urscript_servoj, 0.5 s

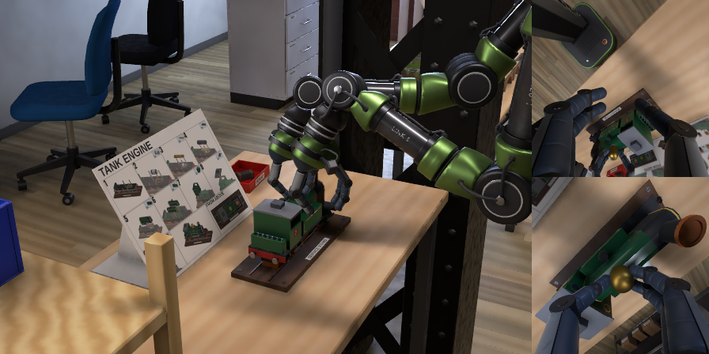R joints -24 29 63 17 -64 147, 615 40 1002, -9 -11 -99, -59 -79 14, 23, tips 0 -20 145, 12 20 146, -12 19 146. L joints -5 -2 118 -23 -93 -138, 462 217 1082, -10 -10 -99, 72 68 -14, 38, tips 0 28 146, 12 -27 147, -12 -27 147. Torso joints 830. Base. Camera -82 1416 1756, 44 -79 -42, -88 -48 -2
servoj([-0.4215, 0.5068, 1.0949, 0.2940, -1.1227, 2.5706]) # right
rq_move(209) # right
set_thumb([0.000, -0.020, 0.145]) # right
set_index([0.012, 0.020, 0.146]) # right
set_middle([-0.012, 0.019, 0.146]) # right
servoj([-0.0860, -0.0279, 2.0619, -0.4038, -1.6293, -2.4082]) # left
rq_move(179) # left
set_thumb([0.000, 0.028, 0.146]) # left
set_index([0.012, -0.027, 0.147]) # left
set_middle([-0.012, -0.027, 0.147]) # left
set_torso([0.830])
set_base([0.000, 0.000, 0.0000])

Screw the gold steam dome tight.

servoj([-0.4404, 0.4882, 1.1270, 0.1164, -1.0638, 2.9291]) # right
rq_move(240) # right
set_thumb([0.000, -0.005, 0.140]) # right
set_index([0.012, 0.009, 0.143]) # right
set_middle([-0.012, 0.007, 0.142]) # right
servoj([-0.0855, -0.0288, 2.0623, -0.4035, -1.6284, -2.4084]) # left
set_index([0.012, -0.028, 0.147]) # left
set_base([0.000, 0.000, -0.0003])
